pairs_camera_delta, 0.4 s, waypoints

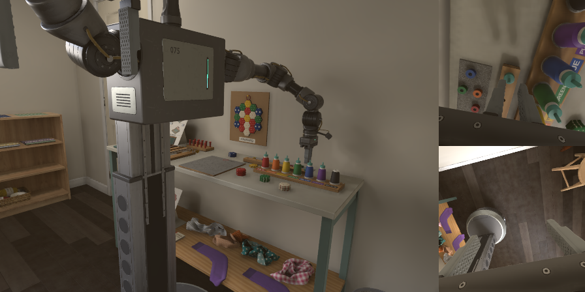R -147 -90 277, -2 98 22, -62 16 -77, 110. L 437 72 1315, -2 98 22, -62 16 -77, 21. Base. Camera 1226, 2 -98 -22

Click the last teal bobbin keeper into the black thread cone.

R: position x=+1 y=+1 z=+0 | L: position x=+0 y=+31 z=+13 rotation rx=+0.1 ry=+0.0 rz=-0.1 | base forward=+0 left=+0 turn_left=+0.0
